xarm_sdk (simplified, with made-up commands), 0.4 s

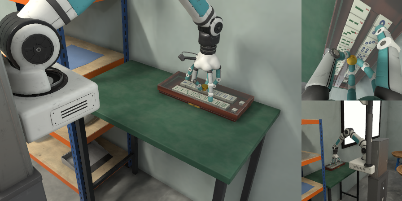R 684 -99 62, 5 0 -100, 91 -42 5, 23, tips 0 -19 146, 89 -29 145, 12 16 146, -11 16 146, -89 -29 145. Base. Camera -209 -632 612, 63 58 -52, 68 -73 1
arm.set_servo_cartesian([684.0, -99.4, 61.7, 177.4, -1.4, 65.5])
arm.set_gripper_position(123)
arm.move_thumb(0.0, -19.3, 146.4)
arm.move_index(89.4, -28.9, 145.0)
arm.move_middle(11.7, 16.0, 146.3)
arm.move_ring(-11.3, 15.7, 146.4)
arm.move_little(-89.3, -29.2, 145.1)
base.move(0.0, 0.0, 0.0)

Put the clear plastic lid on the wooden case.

arm.set_servo_cartesian([687.1, -97.5, 59.4, 177.0, -0.6, 65.5])
arm.set_gripper_position(43)
arm.move_thumb(0.0, -11.1, 142.2)
arm.move_index(89.9, -29.2, 144.9)
arm.move_middle(7.2, 9.6, 142.6)
arm.move_ring(-7.0, 9.3, 142.8)
arm.move_little(-89.2, -29.1, 145.2)
